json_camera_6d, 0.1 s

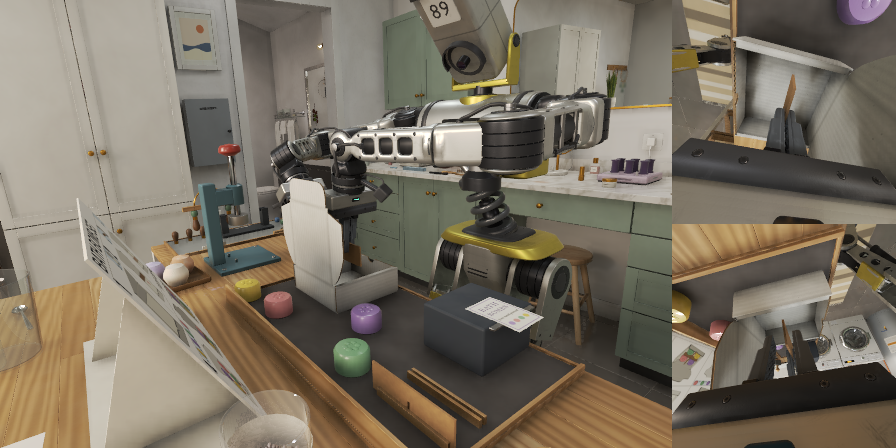R -42 11 901, 40 86 -32, 83 -18 53, 23. L 23 45 812, -2 93 36, -83 19 -53, 2. Base. Camera 363, -6 -97 -25
{"right": {"position": [-0.042, 0.011, 0.901], "rotation": [-0.397, 0.472, 0.787, 0.828, -0.185, 0.529], "gripper": 0.023}, "left": {"position": [0.023, 0.045, 0.812], "rotation": [0.559, 0.310, -0.769, -0.829, 0.190, -0.526], "gripper": 0.002}, "base": [0.000, 0.000, 0.000]}

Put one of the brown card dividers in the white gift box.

{"right": {"position": [-0.040, 0.022, 0.902], "rotation": [-0.395, 0.468, 0.791, 0.828, -0.192, 0.527], "gripper": 0.023}, "left": {"position": [0.026, 0.056, 0.814], "rotation": [0.559, 0.309, -0.769, -0.829, 0.191, -0.526], "gripper": 0.000}, "base": [0.000, 0.000, 0.000]}
